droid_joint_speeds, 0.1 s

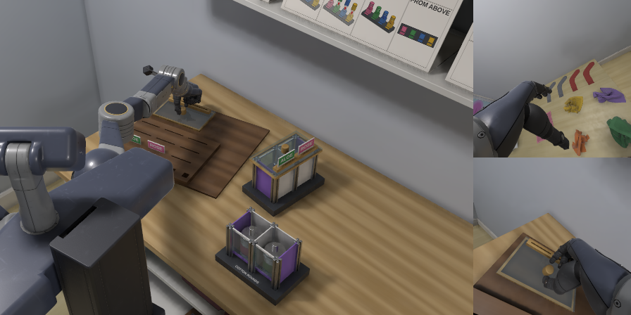R joints 58 84 96 20 -93 -45 10, 349 -862 45, 12 0 -99, 7 -100 1, 18, tips 15 24 124, 16 70 125, 6 44 74, -10 40 66, -21 39 59. L joints -58 79 38 77 -59 -98 -1, 544 -43 258, 0 0 -100, -100 0 0, 96, tips 15 12 123, 21 -106 124, 4 -106 125, -13 -107 122, -28 -104 102. Torso joints 497. Base. Camera -668 465 1292, 39 -64 -66, -85 -53 1

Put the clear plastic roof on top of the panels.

[-0.02, -0.02, 0.00, 0.03, 0.02, 0.02, -0.02, 0.87, 0.000, 0.000, 0.000, 0.000, 0.000, 0.000, 0.000, 0.000, 0.000, 0.000, 0.000, 0.000, 0.000, 0.000, 0.000, 0.00, 0.00, 0.00, 0.00, 0.00, 0.00, 0.00, 0.00, 0.000, 0.000, 0.000, 0.000, 0.000, 0.000, 0.000, 0.000, 0.000, 0.000, 0.000, 0.000, 0.000, 0.000, 0.000, 0.000, 0.000, 0.000, 0.00]
